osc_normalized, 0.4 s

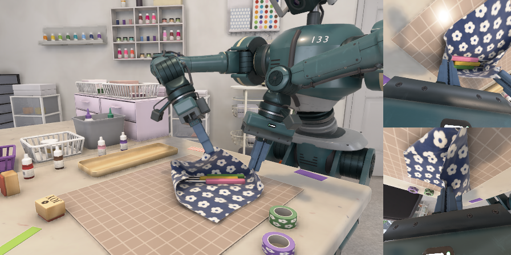R 458 -41 97, -14 50 -85, -77 -60 -22, 2. L 375 35 52, 19 -19 -96, 68 -68 27, 2. Base. Camera 889 360 271, -67 -71 -21, -73 68 -1

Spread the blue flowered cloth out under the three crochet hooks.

[0.000, 0.000, 0.000, 0.000, 0.000, 0.000, 0.98, 0.163, -0.136, -0.021, -0.273, -0.276, 0.001, 0.96, 0.000, 0.000, 0.000]
